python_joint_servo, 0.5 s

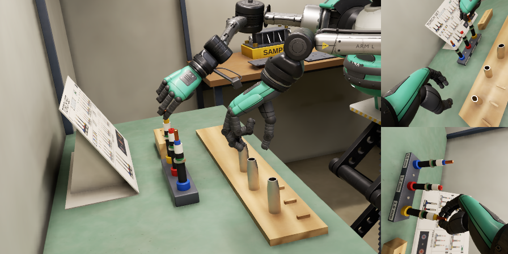R joints 110 34 -105 97 46 -55 16, 645 -87 162, 55 -45 -71, 63 77 0, 4, tips 15 37 125, 24 58 125, 7 55 126, -10 40 66, -22 39 59. L joints 125 74 -110 105 98 -58 1, 523 289 180, 0 1 -100, -87 50 1, 34, tips 15 -22 124, 24 -71 125, 6 -71 125, -10 -40 66, -21 -39 59. Torso joints 250. Base. Camera 774 1106 519, -15 -93 -32, -97 20 -12
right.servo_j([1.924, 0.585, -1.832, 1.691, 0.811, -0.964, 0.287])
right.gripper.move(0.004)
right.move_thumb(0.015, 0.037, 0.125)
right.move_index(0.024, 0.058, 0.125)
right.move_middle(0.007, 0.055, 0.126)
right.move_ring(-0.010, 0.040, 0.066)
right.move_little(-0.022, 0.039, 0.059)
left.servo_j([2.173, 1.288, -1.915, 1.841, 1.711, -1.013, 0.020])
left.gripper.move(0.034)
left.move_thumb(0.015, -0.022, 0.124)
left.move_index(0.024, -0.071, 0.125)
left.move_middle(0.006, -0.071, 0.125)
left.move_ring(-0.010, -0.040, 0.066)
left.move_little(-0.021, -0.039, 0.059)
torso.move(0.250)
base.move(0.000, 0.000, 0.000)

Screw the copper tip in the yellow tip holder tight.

right.servo_j([1.914, 0.497, -1.821, 1.634, 0.785, -1.128, 0.422])
right.gripper.move(0.000)
right.move_thumb(0.019, 0.070, 0.107)
right.move_index(0.021, 0.041, 0.118)
right.move_middle(0.005, 0.040, 0.116)
right.move_ring(-0.010, 0.040, 0.061)
right.move_little(-0.021, 0.040, 0.055)
left.servo_j([2.173, 1.289, -1.915, 1.841, 1.712, -1.013, 0.019])
left.move_index(0.024, -0.072, 0.125)
left.move_ring(-0.010, -0.041, 0.065)
left.move_little(-0.022, -0.039, 0.059)
